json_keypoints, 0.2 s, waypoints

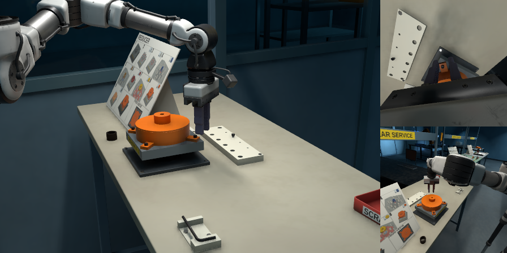R 707 53 105, 0 1 -100, -75 -66 0, 24. Base. Camera 263 -946 490, 36 87 -33, 92 -39 -3
{"arm": {"points": [707.2, 52.6, 225.4, 723.1, 67.8, 105.5, 690.2, 38.7, 105.4]}, "base": [0.0, 0.0, 0.000]}

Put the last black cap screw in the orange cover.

{"arm": {"points": [696.5, 41.7, 198.2, 712.1, 56.7, 78.2, 679.2, 27.5, 78.3]}, "base": [0.1, 0.0, 0.000]}
